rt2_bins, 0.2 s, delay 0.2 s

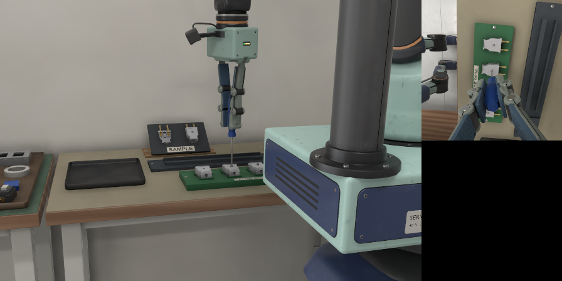R 419 114 986, 1 -1 -100, 94 33 1, 16. Base. Camera -486 393 1179, 94 -24 -25, -25 -97 1

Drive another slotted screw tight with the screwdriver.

0 129 127 128 128 128 43 255 128 128 128
